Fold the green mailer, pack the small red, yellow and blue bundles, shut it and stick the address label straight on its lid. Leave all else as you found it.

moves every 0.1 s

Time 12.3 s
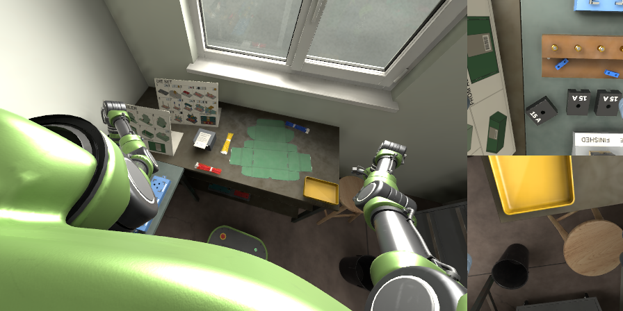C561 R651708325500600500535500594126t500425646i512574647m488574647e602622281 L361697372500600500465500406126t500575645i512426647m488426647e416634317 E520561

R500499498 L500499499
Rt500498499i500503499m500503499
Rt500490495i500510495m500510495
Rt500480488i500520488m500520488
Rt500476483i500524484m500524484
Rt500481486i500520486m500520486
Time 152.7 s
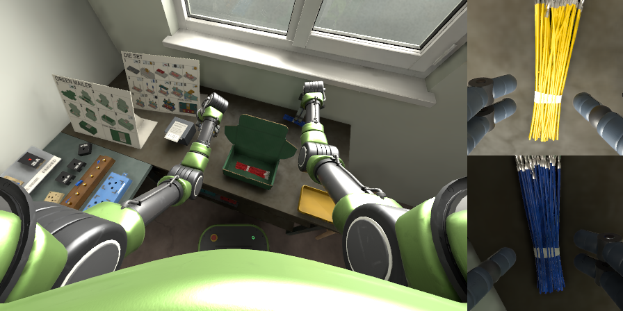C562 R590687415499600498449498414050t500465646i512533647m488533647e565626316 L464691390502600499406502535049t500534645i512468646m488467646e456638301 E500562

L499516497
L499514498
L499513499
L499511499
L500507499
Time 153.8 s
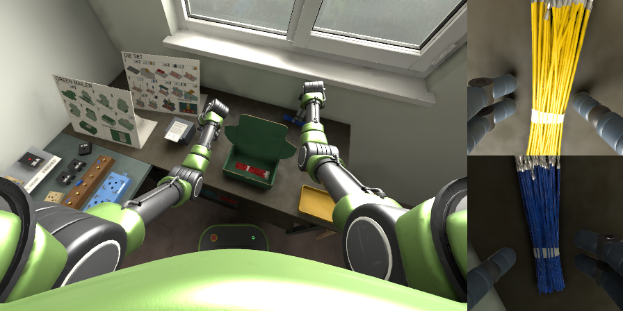C562 R590687416499600498449498414050t500465646i512533647m488533647e565626316 L464698390501600500406501535048t500533645i512468646m488467646e456639301 E500562

Lt500488500i500512500m500512500
L500502499m500512500
Lt500488500i500512500m500512500
Lt500499500i500501500m500501500
Lt500495498i500503499m500502499
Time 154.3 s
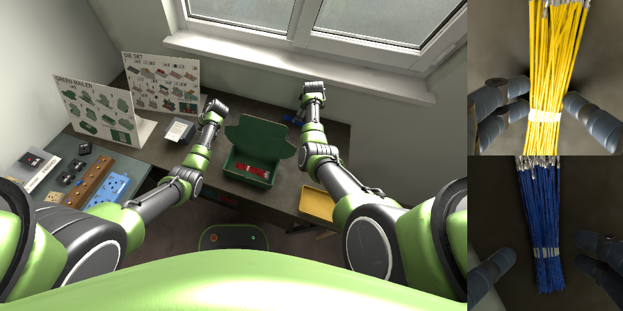C562 R590687416499600498449498414050t500465646i512533647m488533647e565626316 L464697390501600500406501535028t500524646i512479647m488480647e456639301 E500562

Lt500490496i500506497m500505497
Lt500487495i500509497m500508497
Lt500488496
Lm500508498
L500502498t500489497i500509497
hold
L500503498
L500504498
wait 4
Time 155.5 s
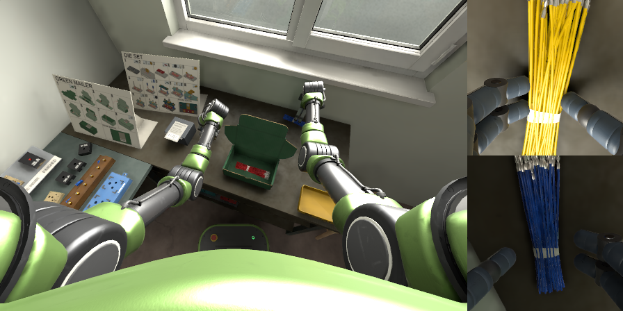C562 R590687416499600498449498414050t500465646i512533647m488533647e565626317 L464698390501600500406501535025t500522644i512479646m488480646e456639301 E500562

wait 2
L500496498
L500487498
L500479498
L498474496500501499500
L493473479501508499500
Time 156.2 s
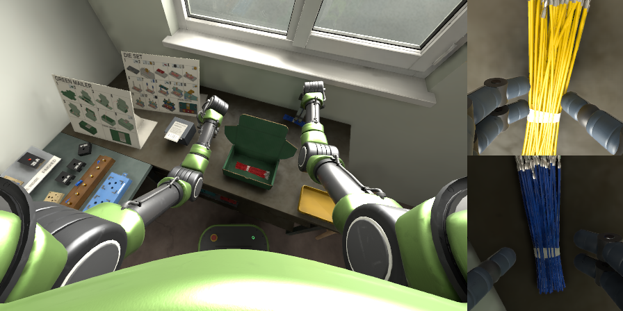C562 R590687415499600498449498414050t500465646i512533647m488533647e565626316 L464691389502600499407502536025t500522644i512480646m488480646e456639300 E500562

L489473460501516498500
L489473442501524497500
L493473434501529496500
L504473434500533497500
L516474438500535498500
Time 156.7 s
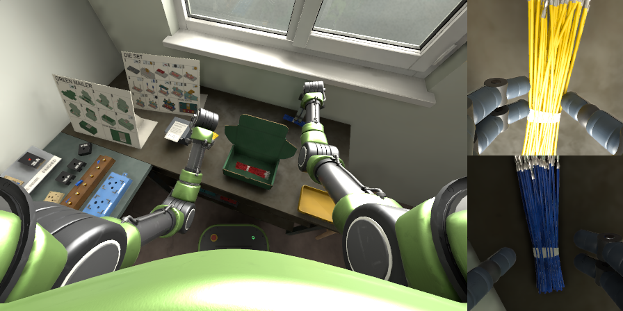C562 R590687416499600498449498414050t500465646i512533647m488533647e565626316 L463680365506600499427505568025t500522644i512480646m488480646e449651277 E500562

L531477446500537499500
L542481455501538500500
L552486464501537500500
L558490472501536501500
L562494478500534501500
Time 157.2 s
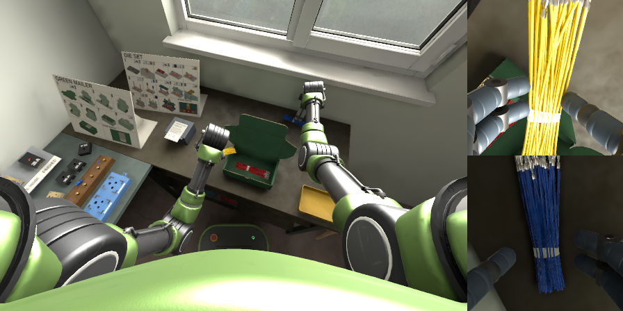C562 R590687416499600498449498414050t500465646i512533647m488533647e565626317 L482673348504600498474503596025t500522644i512480646m488480646e448654263 E500562

L564496482500533502500
L564498483501532502500
L564499482501531501500
L563500478501532501500
L559500475501530500500
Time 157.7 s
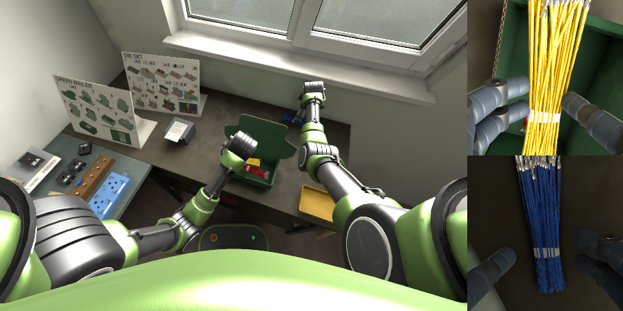C562 R590687416499600498449498414050t500465646i512533647m488533647e565626316 L507673341500600498517502599025t500522644i512480646m488480646e454653264 E500562

L541500480501522500500
hold
hold
hold
hold
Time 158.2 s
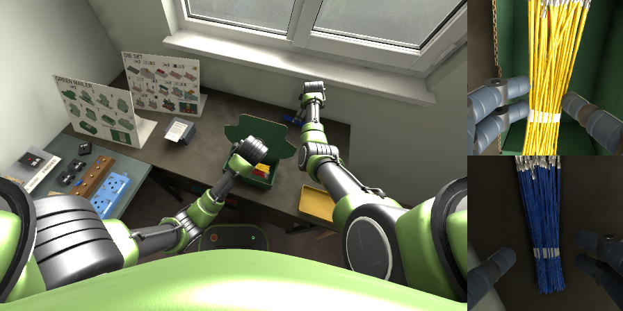C562 R590687416499600498449498414050t500465646i512533647m488533647e565626317 L517673336499600499535501594025t500522644i512480646m488480646e456653264 E500562

hold
L501513501
L501527503
L501538505
L501540506
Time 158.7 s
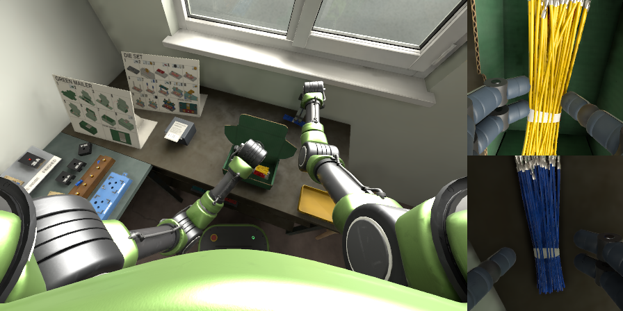C562 R590687416499600498449498414050t500465646i512533647m488533647e565626317 L518682337499600498535502594025t500522644i512480646m488480646e455653263 E500562

L501536505
L501529504
L501520502
L500514501
L500508500
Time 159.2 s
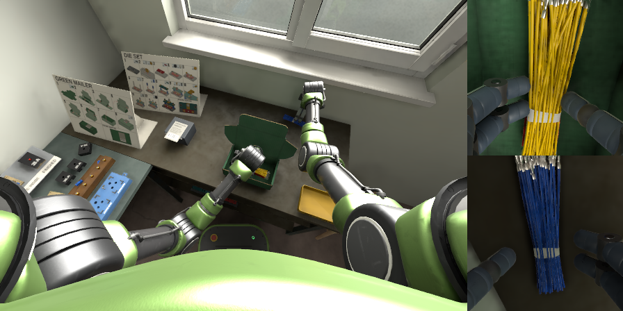C562 R590687416499600498449498414050t500465646i512533647m488533647e565626317 L519693339499600499535502594025t500522644i512480646m488480646e454654262 E500562

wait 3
L499501499t500495499i500505499m500504499
Lt500501500i500501500m500501500
Lt500502500i500499500m500498500
Lt500503500i500497500m500497500
Lt500503500i500496500m500496500
Lt500508500i500491500m500490500
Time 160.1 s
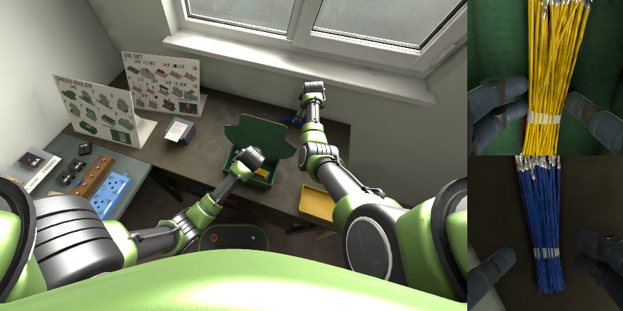C562 R590687416499600498449498414050t500465646i512533647m488533647e565626317 L519694339499600499535501594031t500526645i512477646m488478646e454654262 E500562

Li500491500m500490500
Lt500506500
Li500496500
Lt500502501
L499497499
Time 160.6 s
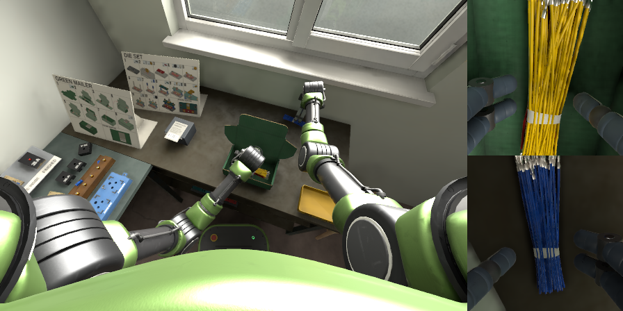C562 R590687416499600498449498414050t500465646i512533647m488533647e565626317 L519694339499600499535501594049t500534645i512468646m488468646e454654262 E500562

L499493499
L499488498
L498484497
R499500499 L498475495
R499503499 L497462493
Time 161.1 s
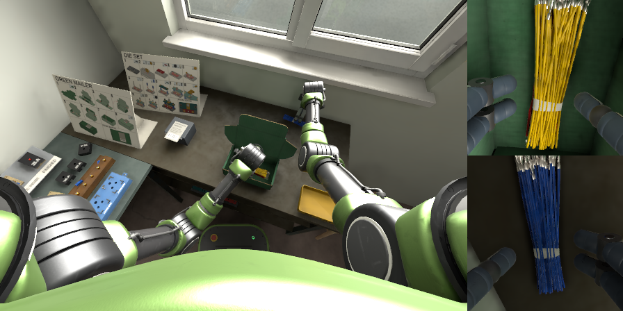C562 R590688416499600498449498414050t500465646i512533647m488533647e565626317 L518687338499600499535501594049t500534646i512468646m488468646e454654262 E500562

R499507499 L487456494496494496500
R498512500501499500500 L470462497490484490500
R498514500501498500500 L453472501485475484500
R498515500 L443479503482469480500
R498513499 L438482504482466478500
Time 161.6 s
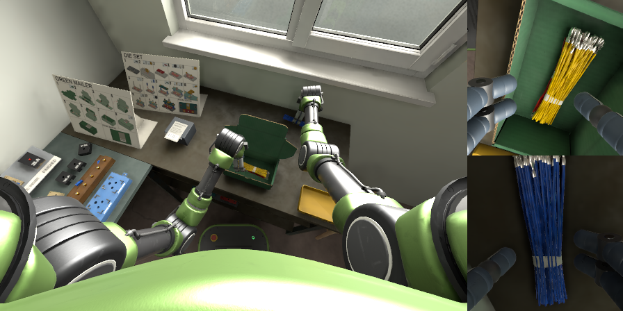C562 R590693416499600499450498413050t500465646i512533647m488533647e565625317 L503673338522596485508514599049t500534646i512467646m488468646e450654262 E500562

R499512499 L437483504482465477500
R499510498 L437484503484465477500
R500509499 L437484502485465476500
R500507499 L437484502486466475500
L437484502488466475500
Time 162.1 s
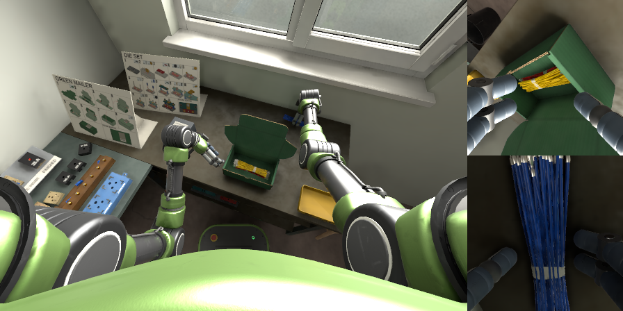C562 R590697416499600499451499413049t500467646i512533647m488533647e566624318 L477666340563576486468542585049t500534646i512467646m488468646e442655256 E500562

L437485502489467475500
R499502498t500499500 L437485502491467474500
L449488501493474479500
L469492500496484487500
hold
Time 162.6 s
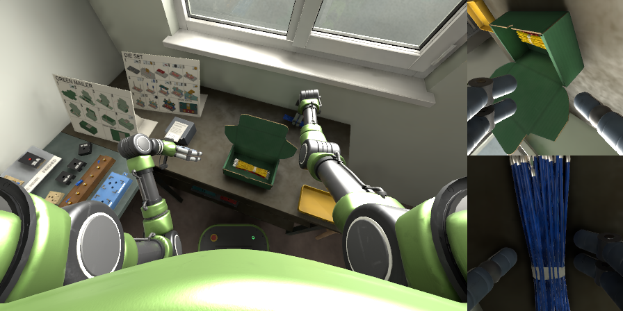C562 R590697417499600499450499413049t500466645i512533647m488533647e566624318 L457660341585553508455563564049t500534646i512467646m488468646e442655251 E500562

Rt500499500
Rm500501499
hold
Rt500503500i500496500m500495500
Rt500511500i500488500m500489500
Rm500489500
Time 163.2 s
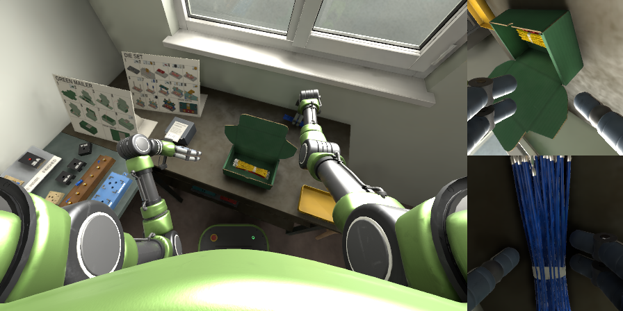C562 R590697417499600500450499413039t500471645i512527647m488527646e566624318 L456660341585553508455563564049t500534646i512467646m488468646e441655250 E500562

Rt500512500i500488500m500488500
Rt500512500i500501500m500489500
Rt500501499i500498499m500500499
Rt500505497i500494498m500498498
Rt500509495i500490497m500493496
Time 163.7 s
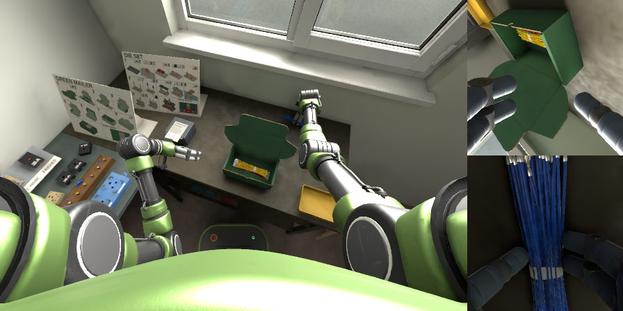C562 R590698417499600499451499413027t500477644i512522646m488521646e566624318 L456660341585553508455563564049t500534646i512467646m488468646e441655250 E500562

Rt500511496
Rt500511497i500491498m500492498
R500501498
R500502498
R500503498
hold
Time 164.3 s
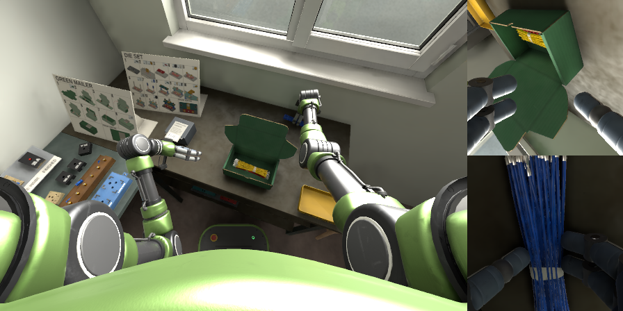C562 R590698417499600499450499413025t500478644i512521646m488520646e566624319 L457660341585553508455563564049t500534646i512467646m488468646e441655251 E500562

R500504498
hold
hold
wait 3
R500496497
R500487497
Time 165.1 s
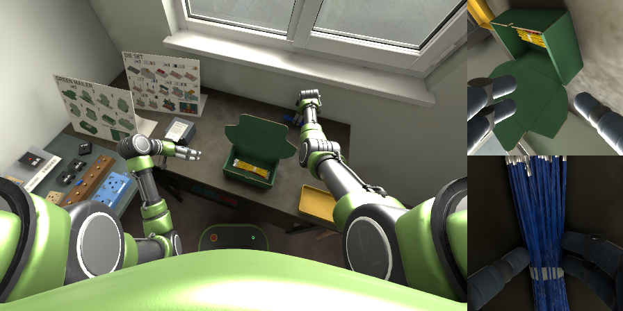C562 R590698417499600499450499413025t500478644i512521646m488520646e566623319 L457660341585553508455563564049t500534646i512467646m488468646e441655251 E500562

R500478498
R500472496500500500500
R497475476499500499500
R494480454498501499500
R493483435497502500500
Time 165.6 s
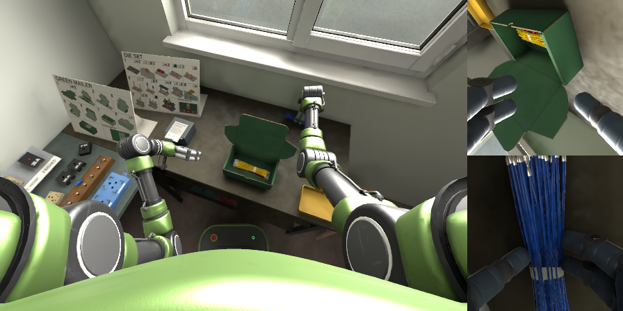C562 R590689412500600498450498413025t500478644i512522646m488520646e564632310 L456660341585553508455563564049t500534646i512467646m488468646e441655250 E500562

R495484427498503500500
R499484423498505501500
R502485422499506502500
R504485423499506502500
R505486423499506502500
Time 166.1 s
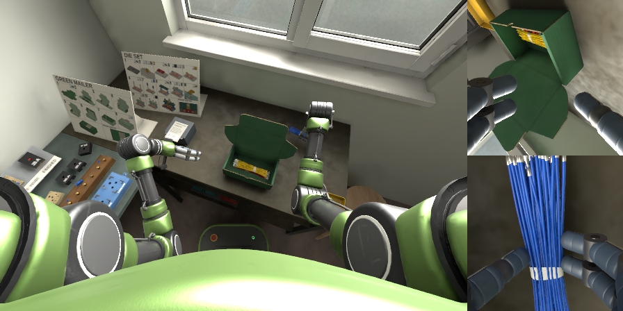C562 R589682378498600497445496417025t500479644i512522646m488520646e560648284 L456660341585553508455563564049t500534646i512467646m488468646e441655250 E500562

R505487423499506503500
R505487423498506503500
R503487422498506503500
R500487423498505503500
R493488426497503503500
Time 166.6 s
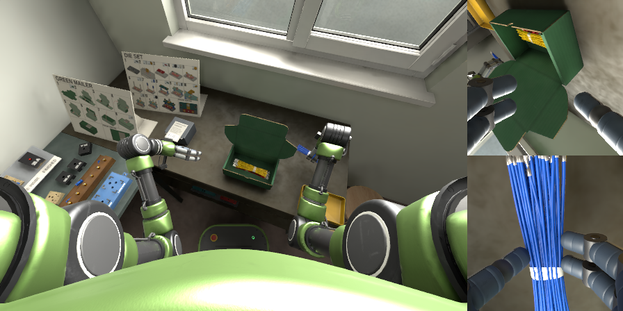C562 R590677348494600496438494421025t500479644i512522646m488520646e555655259 L456660341585553508455563564049t500534646i512467646m488468646e441655251 E500562

R485488430496502503500
R473490440496499502500
R462492452496497501500
R447494467496494500500
R436495481496492500500
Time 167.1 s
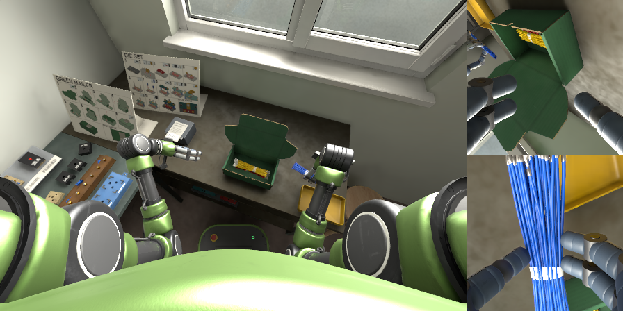C562 R580673323492599492439489422025t500479644i512522646m488520646e549655239 L456660341585553508455563564049t500534646i512467646m488468646e441655251 E500562

R429497495498490499500
R427498507499489499500
R427500515501489499500
R427500521503489499500
R429501525504490499500
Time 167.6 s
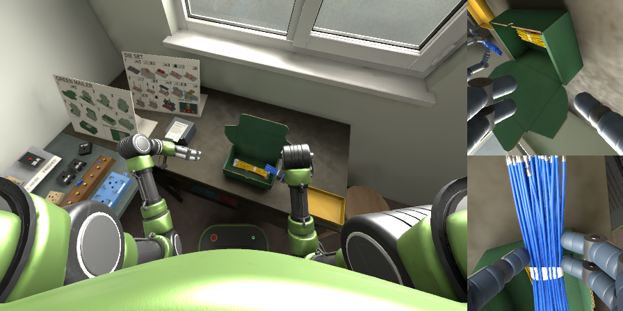C562 R547672324496599490452489413025t500479644i512522646m488520646e554655239 L456660342585553508455563564049t500534646i512467646m488468646e441655251 E500562

R431501527505490499500
R432502529506490499500t500509498i500490497
R437502529507491499500
R455501521506494499500
Rt500511497i500490497m500491497
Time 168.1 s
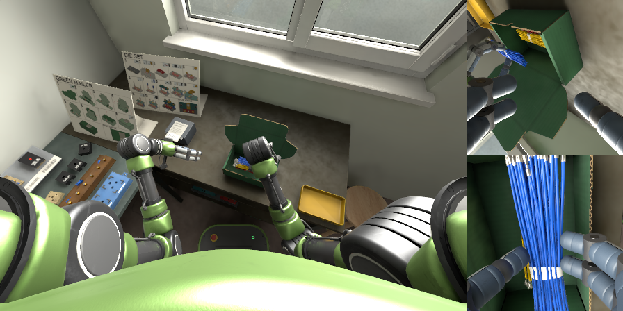C562 R520673335500600497464498407025t500478645i512521646m488520646e551655252 L457660341585553508455563564049t500534646i512467646m488468646e442655251 E500562

hold
R499499500
R500499499500500501500
hold
hold
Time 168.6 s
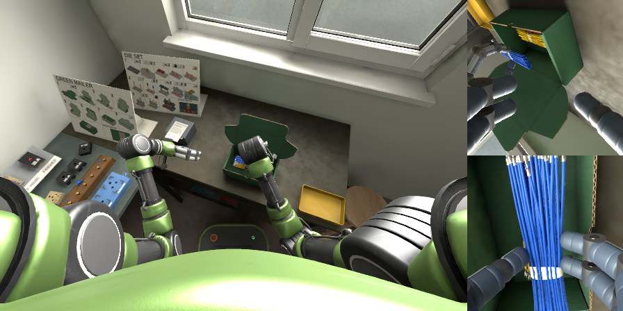C562 R518673336499600499465498406025t500478645i512521646m488520646e550655253 L457660341585553508455563564049t500534646i512467646m488468646e441655251 E500562

R501512502
R502524504
R503535505
R503536505
R502531504
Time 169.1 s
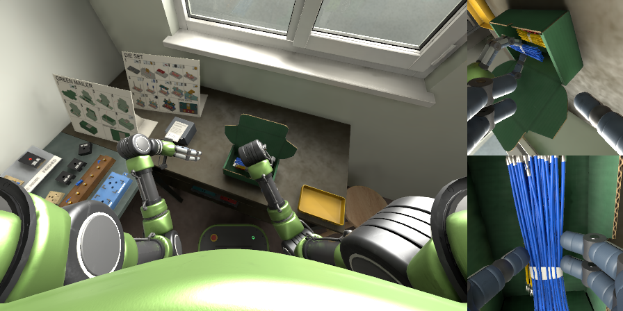C562 R519683338499600498465498406025t500478645i512521646m488520646e552655251 L457660341585553508455563564049t500534646i512467646m488468646e441655251 E500562

R501523503
R501516502
R501511501
R501506500
hold
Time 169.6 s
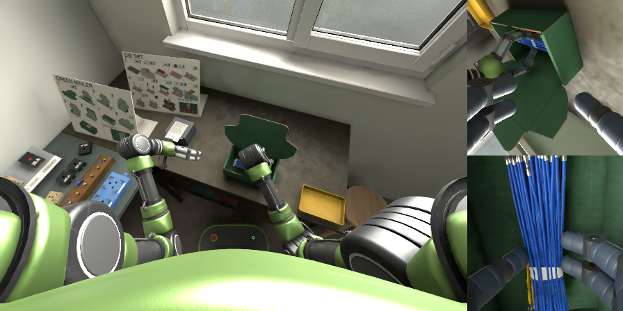C562 R519690340499600499465498406025t500478645i512521646m488520646e552655250 L457660341585553508455563564049t500534646i512467646m488468646e442655251 E500562

hold
hold
R500499500
hold
hold
R501500499
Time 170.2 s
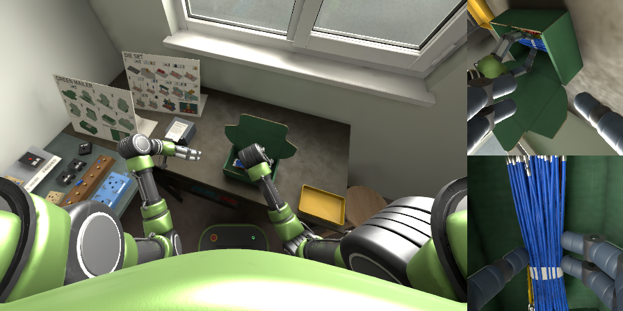C562 R519690340499600499465498406025t500478645i512521646m488520646e552655250 L457660342585553508455563564049t500534646i512467646m488468646e441655251 E500562

R500499499 L500499499
hold
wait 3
Rt500506499i500495499m500496499
Rt500501500i500499500m500499500
Rt500499500i500502500m500502500
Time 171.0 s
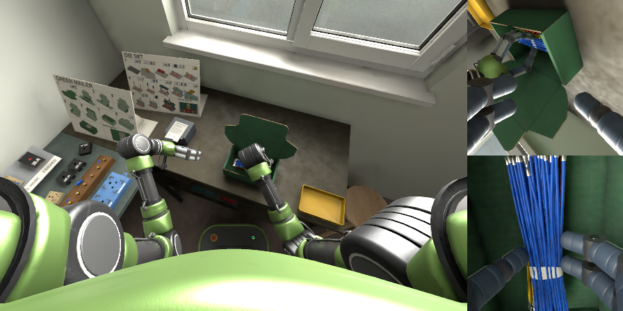C562 R519690340499600498465498406026t500477645i512522647m488520646e552655250 L456660341585553508455563564049t500534646i512467646m488468646e441655251 E500562

Rt500497500i500503500m500503500
Rt500496500i500504500m500504500
Rt500492500i500508500m500508500
Rt500491500i500509500m500509500
Rm500508500
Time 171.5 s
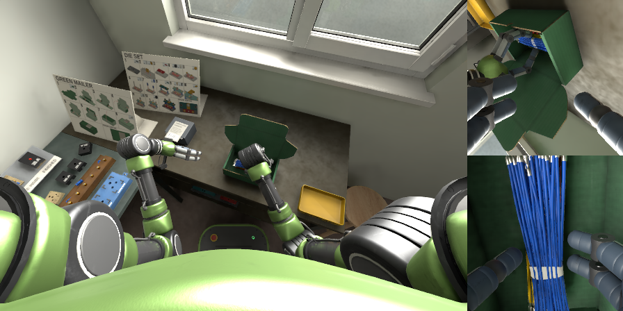C562 R519690340499600498465498406042t500470645i512529647m488528646e552655250 L456660341585553508455563564049t500534646i512467646m488468646e441655251 E500562

hold
hold
R501498499
R501496498
R500490497
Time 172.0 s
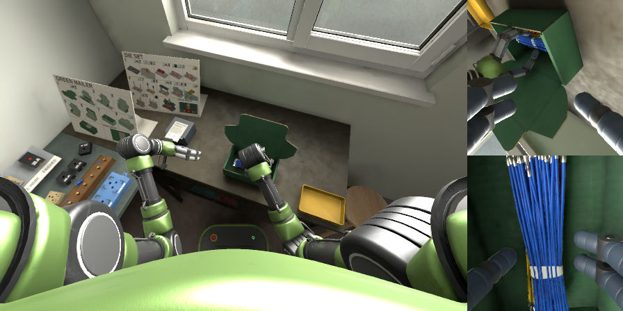C562 R519690340499600498465498406050t500466645i512533647m488533646e552655250 L456660341585553508455563564049t500534646i512467646m488468646e441655251 E500562

R500483495
R497473492501502501500
R494464486502505503500
R492462475503512508500
R494469461504523514500
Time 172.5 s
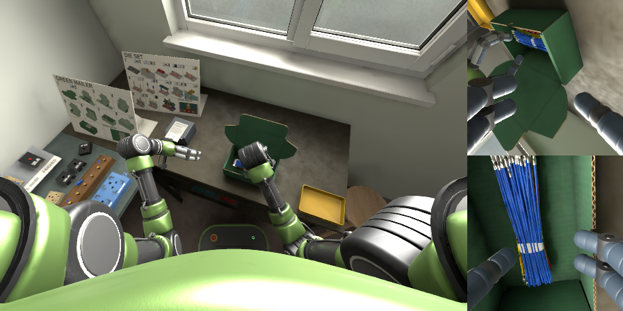C562 R517677333494600502457499410050t500466645i512533647m488533646e552655249 L457660341585553508455563564049t500534646i512467646m488468646e442655251 E500562

R499481445504534517500
R505492433504543518500
R508506429504546517500
R510522431503545516500
R511536441502541513500
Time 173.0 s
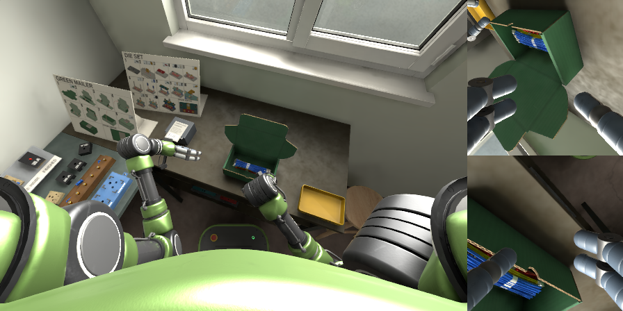C562 R518677307474595519414486451050t500466645i512533647m488533646e570651230 L456660342585553508455563564049t500534646i512467646m488468646e441655251 E500562

R512544453500536510500
R513541466498531507500
R515530477496528505500
R514517486496522503500
R509508493497513502500
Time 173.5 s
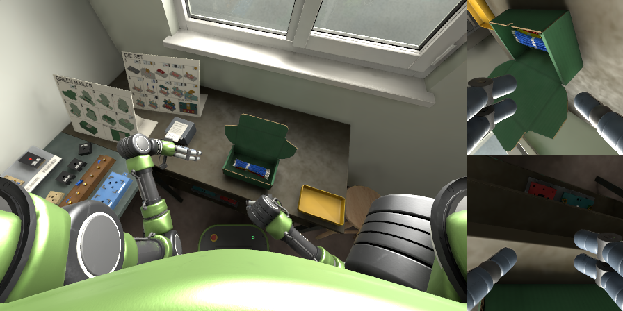C562 R523691294476593527403477492050t500466645i512533647m488533646e585645222 L456660342585553508455563564049t500534646i512467646m488468646e441655251 E500562

hold
R501500499499502500500
hold
hold
R499500499
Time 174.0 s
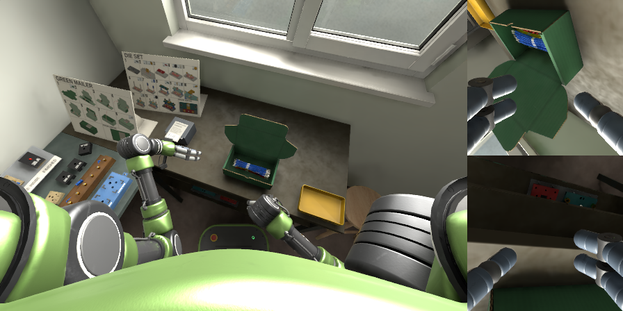C562 R524691294476593527403477495050t500466645i512533647m488533646e584645222 L456660342585553508455563564049t500534646i512467646m488468646e441655251 E500562

hold
hold
B499500499
B495503491
B488510475
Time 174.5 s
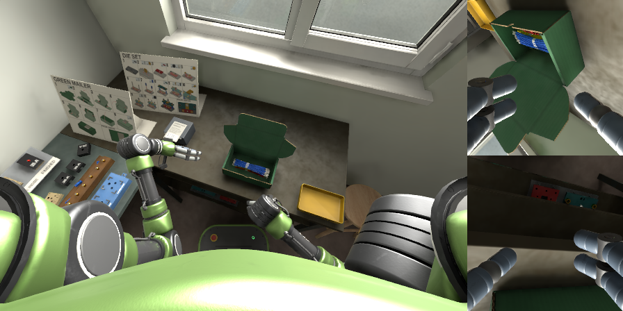C562 R523692294476593527403477495050t500466645i512533647m488533646e584645221 L456660341585553508455563564049t500534646i512467646m488468646e441655251 E500562

R500499498 B480517458
B473522446
B469525438
B467526435
B469525437
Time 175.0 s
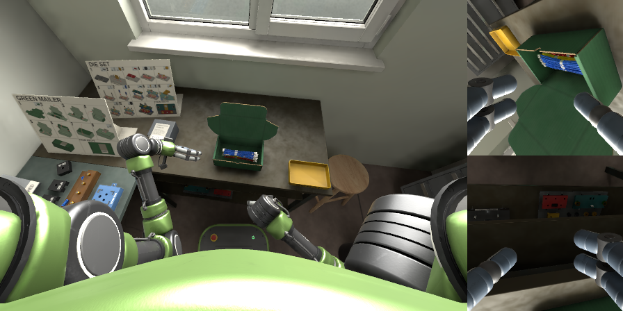C562 R524691294476593527403477495050t500466645i512533647m488533646e586645227 L456660342585553508455563564049t500534646i512467646m488468646e442655252 E500562

B474522445
B480517458
B488510474
hold
hold
